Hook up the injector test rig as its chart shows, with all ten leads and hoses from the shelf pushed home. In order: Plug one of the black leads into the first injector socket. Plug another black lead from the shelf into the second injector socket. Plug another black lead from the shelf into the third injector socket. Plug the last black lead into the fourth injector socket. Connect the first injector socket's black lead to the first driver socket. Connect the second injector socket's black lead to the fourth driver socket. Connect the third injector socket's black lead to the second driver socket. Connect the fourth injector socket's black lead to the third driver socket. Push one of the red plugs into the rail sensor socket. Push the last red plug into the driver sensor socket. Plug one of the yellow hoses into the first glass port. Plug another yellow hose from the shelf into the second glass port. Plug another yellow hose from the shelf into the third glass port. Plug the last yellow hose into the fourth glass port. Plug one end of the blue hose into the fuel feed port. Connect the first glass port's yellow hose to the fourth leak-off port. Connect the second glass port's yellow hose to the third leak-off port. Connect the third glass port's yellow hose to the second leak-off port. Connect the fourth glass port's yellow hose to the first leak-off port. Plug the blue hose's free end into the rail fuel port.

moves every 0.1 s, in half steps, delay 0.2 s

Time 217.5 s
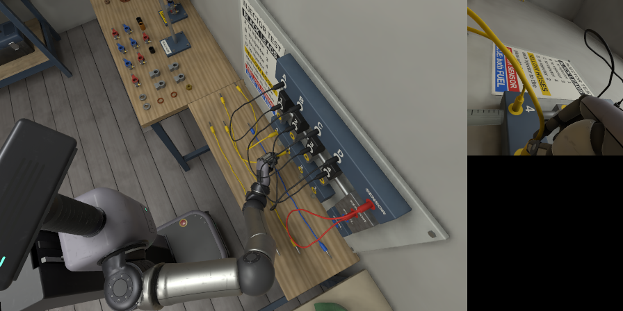C566 R519716340571528565466433566000t514533604i514546604m505536559r492533552e499660249

R546502521t502526487m500500497r500500498
Rt502525488i504477488r500500498
R517498509
R508498507t502523489i504478489m500500498r500501498
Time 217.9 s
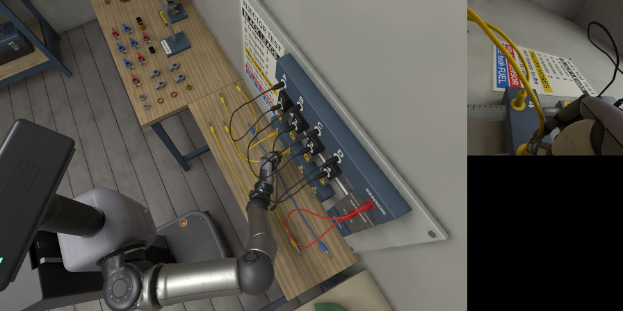C566 R522716341571528565466433566000t514533603i515547604m506537556r492534550e499661250

R506498505
Rt502522490i504479490m500501498
Rt502521490i504480490r500501499
R510498507t502521491i504481491
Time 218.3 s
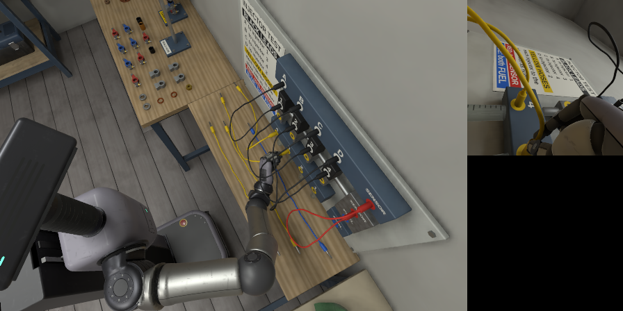C566 R522716341571528564466433566000t513533604i514546604m506537554r492535548e499661250

Rt502520492i504482492
R509498506t501519492i503483492r500501500
R504498505t501511496i502490496m500500502r500500502
R500498503t500499499i500501499m500499506r500498505
Rt499492501i498508501m500499508r500498506
R496496498t499491501i498509501r500499505
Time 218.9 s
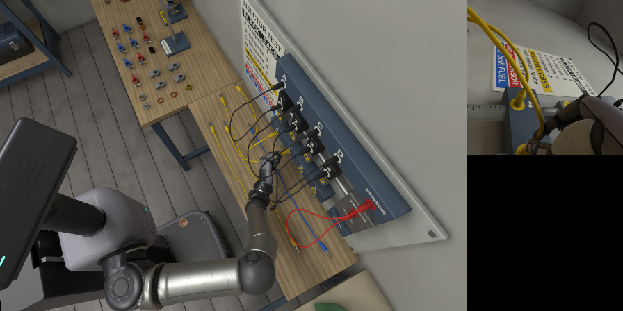C566 R522716341571528564466433566000t514532604i515547604m506537554r492536548e499661249

R482492486t499491501m500500504r500500504
R470492467498504501500t500496500i500503500
R468502441495514506500t500499500
R477514420490524513500t500501500
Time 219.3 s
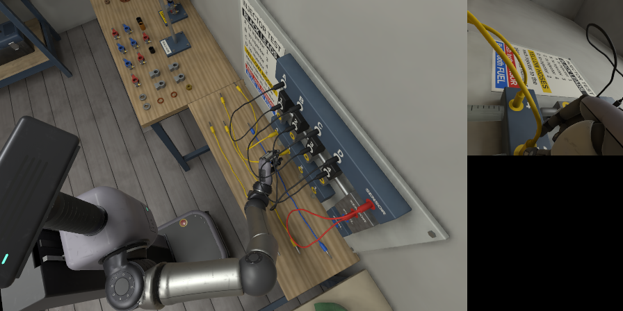C566 R520715340572527564466433566010t512523605i513555605m506536562r492534555e499661249

R487524410486532515500
R497532410485536516500i500499500
R502534413485538516500
R504532416483538518500e495504454
